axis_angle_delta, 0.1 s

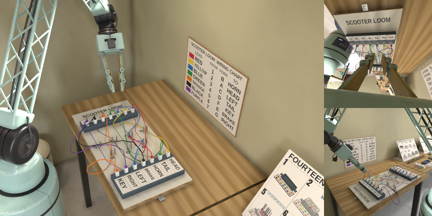R 565 -111 183, -47 -41 -78, 65 -76 1, 28. Camera -566 -784 1029, 75 30 -59, 39 -92 4

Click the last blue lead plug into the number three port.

position: 3.0 -3.1 3.2; rotation: 0.05 0.01 -1.00 9.0; gripper: 6.0
